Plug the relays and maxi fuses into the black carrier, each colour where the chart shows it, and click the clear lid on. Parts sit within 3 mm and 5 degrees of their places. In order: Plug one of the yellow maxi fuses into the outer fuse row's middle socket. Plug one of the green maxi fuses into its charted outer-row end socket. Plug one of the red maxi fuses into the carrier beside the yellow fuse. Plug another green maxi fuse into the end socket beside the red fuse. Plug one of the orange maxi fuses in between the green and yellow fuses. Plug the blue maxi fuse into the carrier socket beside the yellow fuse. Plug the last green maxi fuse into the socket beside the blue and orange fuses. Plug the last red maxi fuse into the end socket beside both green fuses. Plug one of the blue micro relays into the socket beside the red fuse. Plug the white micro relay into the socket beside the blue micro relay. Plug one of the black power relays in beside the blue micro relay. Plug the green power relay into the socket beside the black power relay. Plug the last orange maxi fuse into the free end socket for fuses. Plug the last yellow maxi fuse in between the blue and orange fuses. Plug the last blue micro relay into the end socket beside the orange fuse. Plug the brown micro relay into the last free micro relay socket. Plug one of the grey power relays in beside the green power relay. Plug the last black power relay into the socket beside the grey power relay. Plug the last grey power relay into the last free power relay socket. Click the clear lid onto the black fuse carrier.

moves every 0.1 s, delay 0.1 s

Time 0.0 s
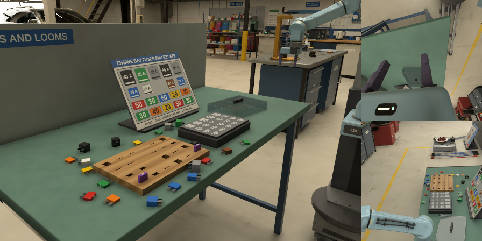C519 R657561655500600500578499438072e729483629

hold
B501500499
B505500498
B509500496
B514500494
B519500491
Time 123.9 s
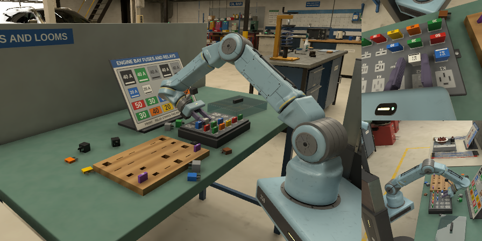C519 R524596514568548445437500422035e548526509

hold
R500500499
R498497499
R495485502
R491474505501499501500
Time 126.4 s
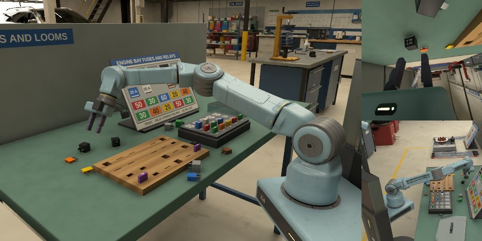C519 R426594481471583452586500448035e524551502

R492516496496496503500
hold
hold
hold
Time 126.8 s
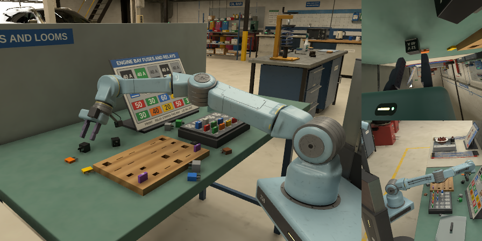C519 R423600479471579446588500453035e519559500

R498506498499502499500
R496512496
R495517494500502500500
R496516494
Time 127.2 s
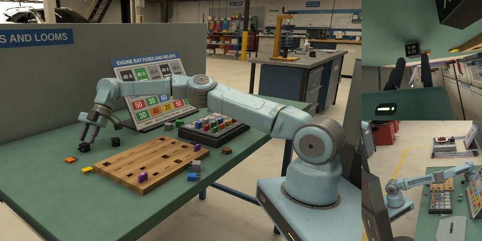C519 R422603478471579446587499451035e518561499

R498511496
R499506497
R500502499
hold
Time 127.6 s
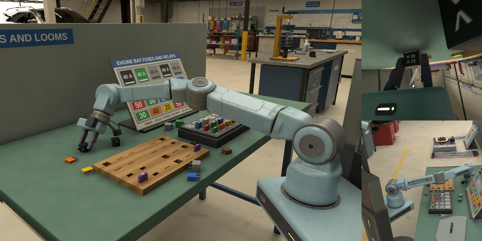C519 R421607476470579446587500451035e518563499

hold
hold
R500500500500500500483
hold
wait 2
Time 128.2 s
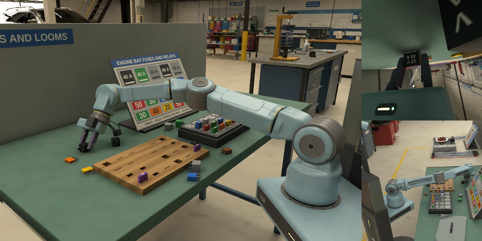C519 R421607476470579446587500450028e518563499

hold
hold
R500492500
R500476500
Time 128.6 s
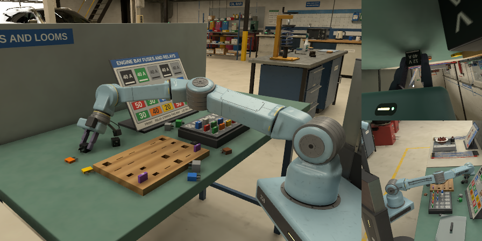C519 R421607476470579446587500450027e518563499

R505462502502503498500e506477499
R514456505506508496500e516463505
R526456510511514492500e527449507
R538460513515521488500
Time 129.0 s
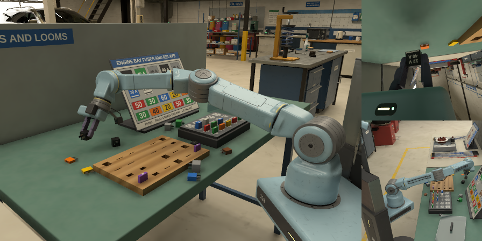C519 R423593477469582451584499446027e521553500

R545470516517525484500
R548482518516527481500
R548491518514527479500
R549493518512527477500e513468482
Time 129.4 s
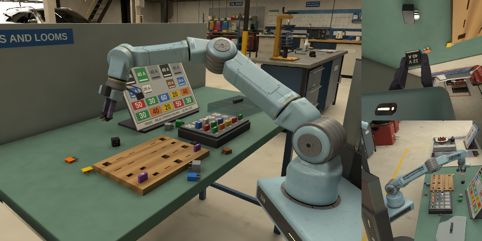C519 R442580484477596482559499419027e535527498

R549493518510527475500e507477483
R548493518508527475500e503484485
R549493518505528474500
R549493518502527474500
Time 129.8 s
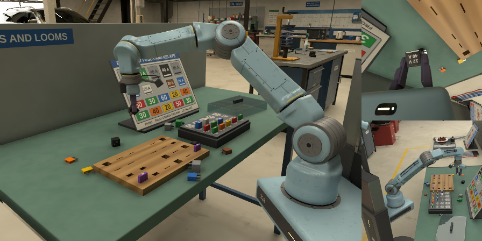C519 R463577492509600501522499402027e540516492

R548494519499527474500
R548494518497527474500
R548500519494527474500e503508512
R548510519491527476500
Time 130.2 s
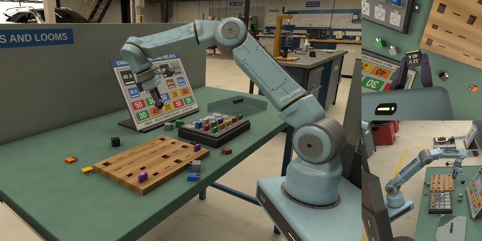C519 R484574501544589491480500402027e541514490

R544523519489526478500
R540533516489523481500
R528536511491516486500
R517533506494509492500
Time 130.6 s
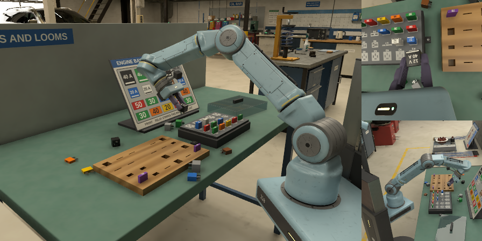C519 R503582509561568460445500417027e544520500

R506523503498504497500
R502511501
hold
hold
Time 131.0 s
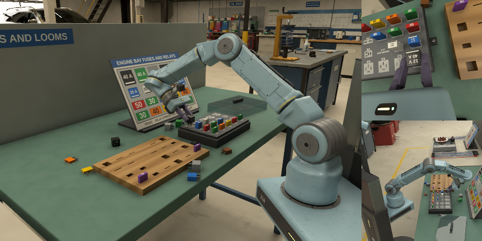C519 R508592511562561451438500422027e544526506

hold
R500501501499500500500
hold
R500503501e503504505
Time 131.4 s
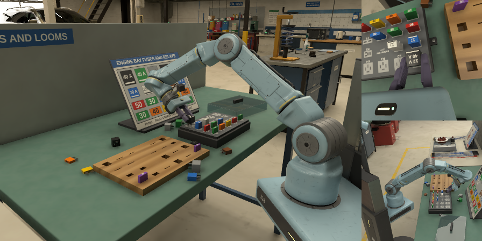C519 R508593511562561451438500422027e544526506

R500504500e502504505
R500506500e500503503
R500506500e499502501
R500506501500500501500
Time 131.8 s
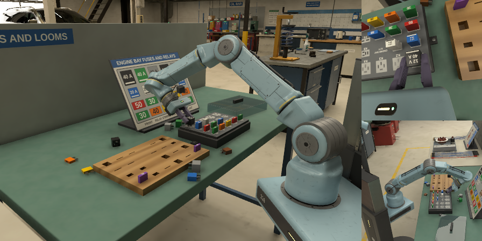C519 R508594511562561450438500422027e544528507

R500507501
R500508501
R500510501
hold
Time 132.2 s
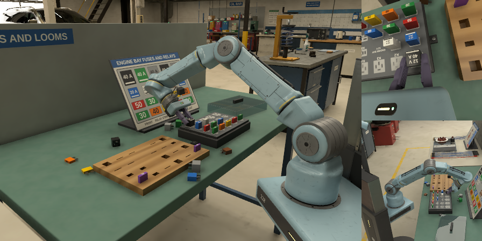C519 R508596511562561450437500422027e543528508

R500503501
R500500501
R500499500
hold
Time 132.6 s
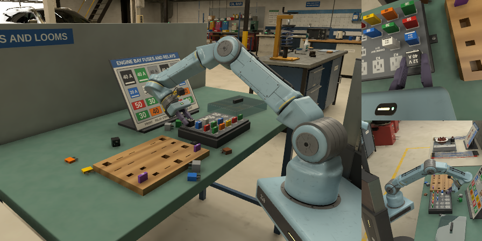C519 R508596511561561450437500422027e543529508

hold
R500499500500500500510
R500499500500500500508
hold
hold
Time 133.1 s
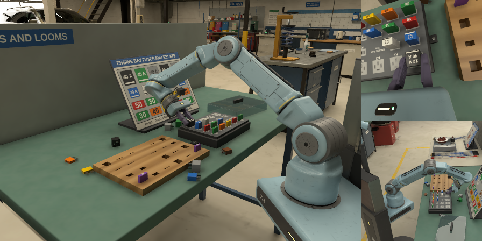C519 R508596511561561450437500422034e544528508

hold
R499500500
R497494500
R495481502
R494473505500503501500
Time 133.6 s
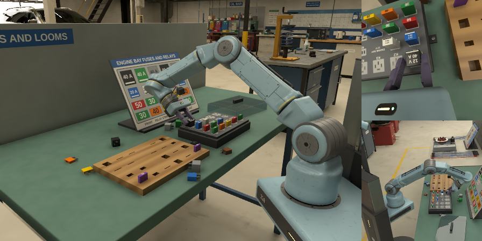C519 R507595511561561450437500422035e543528507

R493476508501508501500
R493485511502516502500
R494495512503527503500
R495502515505534504500
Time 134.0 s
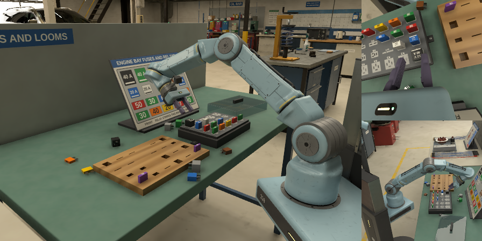C519 R504585514553564444428500431035e545526506

R495505517506538503500
R494506518507540502500e526487505
R495506519508541502500
R496505520508542501500
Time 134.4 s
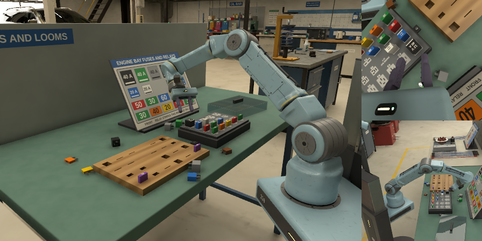C519 R502587521515571431402500478035e554522510

R497505520508543499500
R498506520508543498500
R499505520507544497500
R500505520507544496500
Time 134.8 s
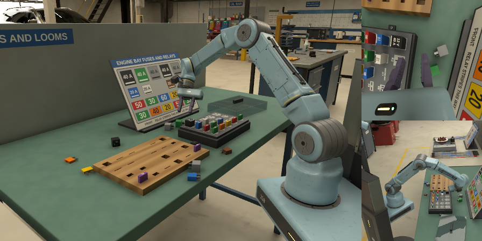C519 R500590529475579443409500540035e562512505

R501506520506543494500
R502506518505543493500
R502506518504544493500
R502506516503542493500e490489477
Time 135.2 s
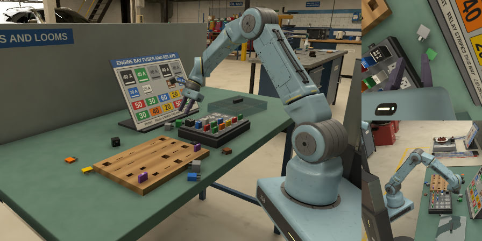C519 R500592538455586475452501588035e563503495

R502507514501538493500e487494481
R502511512500532494500
R500515507500521496500
R499517503501510498500
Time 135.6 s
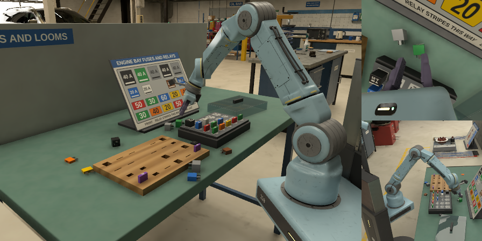C519 R501595545457590502507501600035e557501487

R500511501501504499500
R500504500500501499500
hold
hold
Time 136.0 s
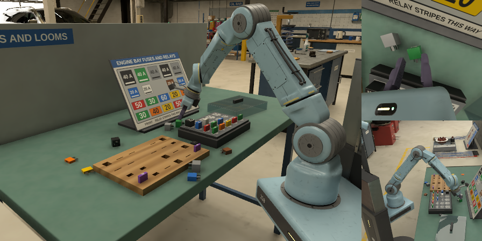C519 R501600545460591507517500599035e554502487

R498506500500499500500
R497512500500498501500
R496517501500498501500
R496516501
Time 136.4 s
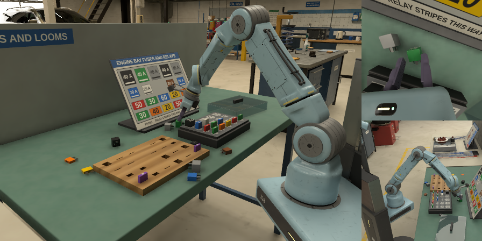C519 R500602546460591506515500599035e553504488

R496511501
R498506500
hold
hold
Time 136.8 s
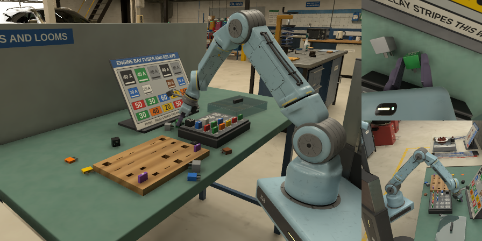C519 R498607546459591506514500599035e552506491

R500500500
hold
R500500500500500500483
hold
hold
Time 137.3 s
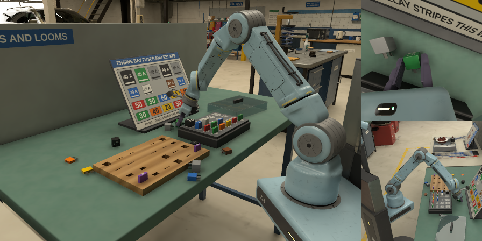C519 R498608546459591506514500599032e552507491

hold
hold
hold
R500498499500499500500
R498485496500497500500
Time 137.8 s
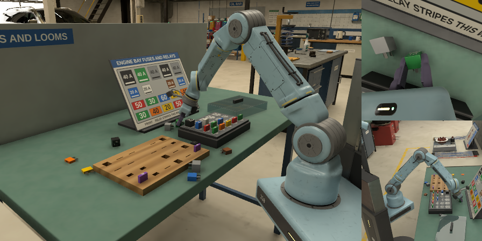C519 R498608546459591506514500599027e552507491

R496471491500493500500
R490468478500482499500
R484473465500471499500
R479484454500464500500
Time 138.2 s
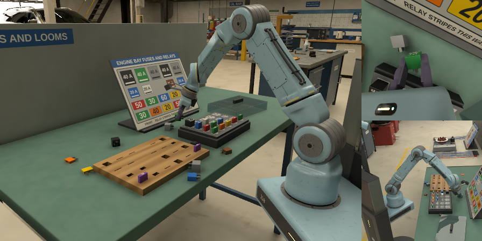C519 R496598541459591500500500600027e554502486

R478493447500459500500
R476497444500457500500e496501498
R476497442500456500500e492504498
R478497441499456499500e487505496
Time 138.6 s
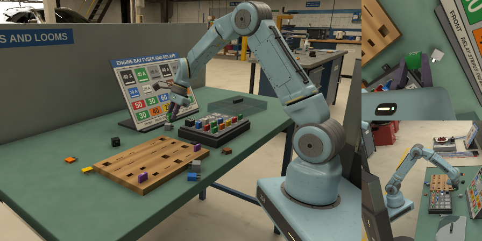C519 R487593519466591478444500583027e554501484

R479499442499457499500e483507495
R481507449500462500500
R485517458500469500500
R491524473500480500500
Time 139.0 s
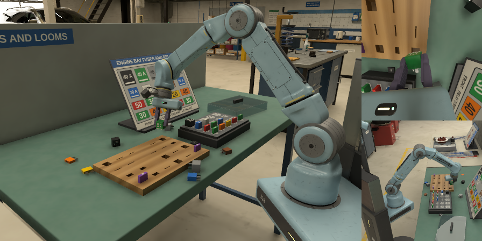C519 R478593495486591462406500534027e547504481

R495525487500490500500
R499516496
hold
R500500500
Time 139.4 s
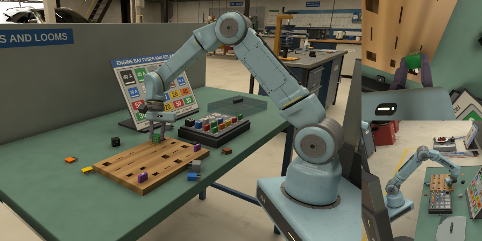C519 R476602487494591459401500515027e541509482

hold
hold
hold
R500500500500500500510
R500500500500500500507
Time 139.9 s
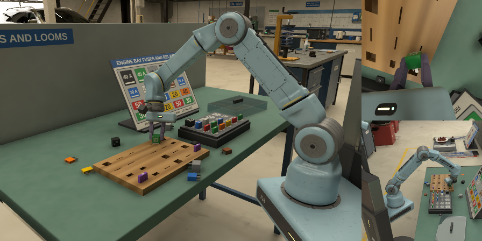C519 R476602487494591459401500515027e541509482

hold
hold
R499500500
R498500500
R499500501502500500500
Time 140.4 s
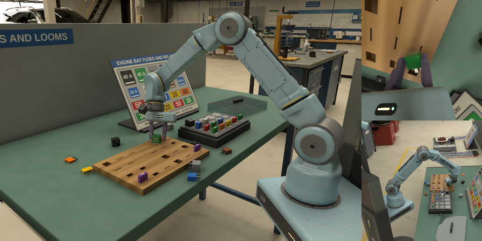C519 R476602487494591459401500515034e541509482

R500499501507500499500
R500498500515500498500
R500499499523500496500
R500500500528500495500
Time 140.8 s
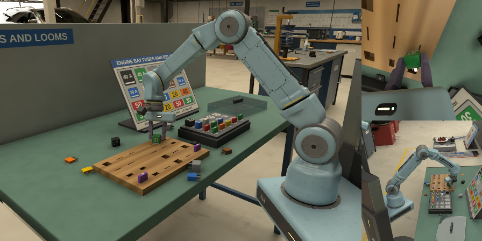C519 R475602487495595470401500515034e540506477

R500500501530500495500
R500500501530500495500
R500499500531501495500
R500499501531501495500e485505450
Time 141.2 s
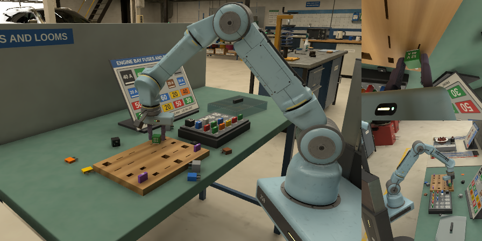C519 R476602487502599512401500515034e536503457

R500500500530500495500
R500500501526500496500
R500500500520500497500
R500501500512500498500
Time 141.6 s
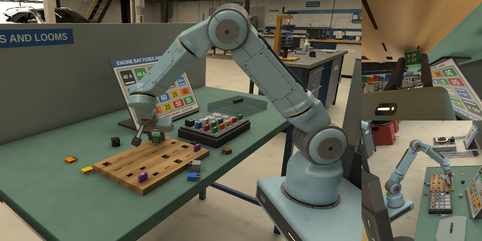C519 R476602488508585552401500515034e530506437

hold
hold
hold
R500500500500500500484
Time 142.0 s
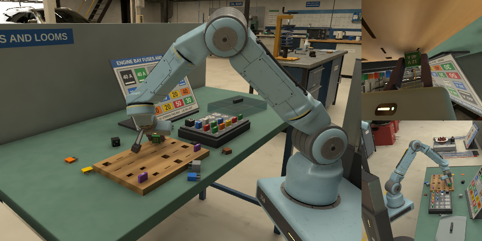C519 R476602488509579561401500515034e528509431

hold
hold
hold
hold
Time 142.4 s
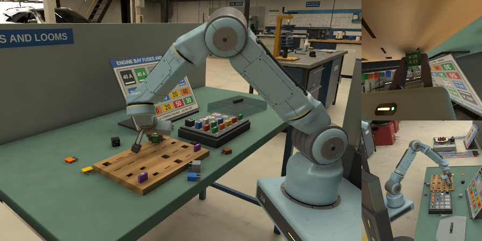C519 R476602488509579561401500515027e528509431

hold
R501492501499500500500
R503476502497498500500
R507468506492494501500
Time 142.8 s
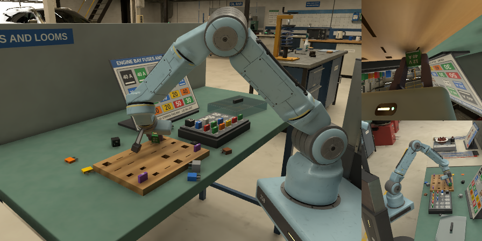C519 R476601488509579560401500515027e528508432

R512470511485490502500
R516479515480487501500
R518487516479486500500
R518494515479486499500
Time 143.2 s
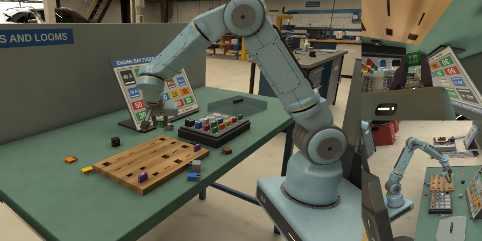C519 R481589492501590544400500501027e542496444

R519497515478486498500
R520497515477485497500
R520496516477484495500
R521496517476484493500
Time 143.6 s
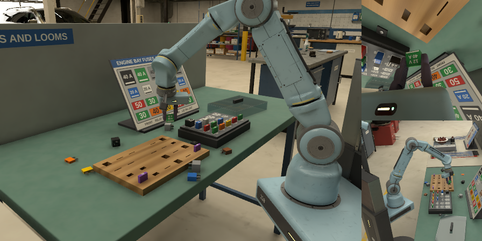C519 R489587499498599513402500480027e551493460

R521497517476484492500
R522496518476483490500
R523496518477483488500
R523496518478483487500
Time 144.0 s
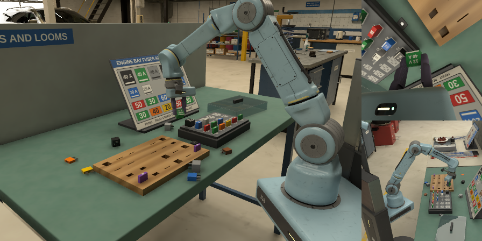C519 R498585506511597478410500456027e552498476

R522497517479483487500
R522497517481484486500
R521497516483485484500
R520498515485486484500
